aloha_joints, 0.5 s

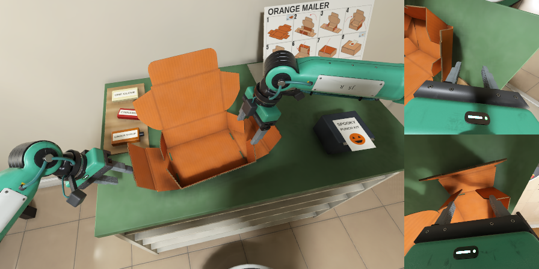R joints 76 40 -83 98 -95 79 -30, 600 -142 89, 0 21 -98, -100 4 0, 84. L joints 61 54 -69 93 -80 69 -149, 606 250 60, 0 -53 -85, 0 85 -53, 50. Torso joints 659. Base. Camera 300 123 612, 52 -20 -83, -37 -93 -1
[1.057, 0.941, -1.206, 1.622, -1.400, 1.209, -2.603, 0.46, 1.325, 0.691, -1.453, 1.713, -1.657, 1.375, -0.526, 0.77, 0.659, 0.000, 0.000, 0.000]

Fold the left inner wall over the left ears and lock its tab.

[1.057, 0.940, -1.206, 1.620, -1.400, 1.209, -2.604, 0.46, 1.320, 0.686, -1.457, 1.714, -1.674, 1.366, -0.507, 0.61, 0.659, 0.000, 0.000, 0.000]
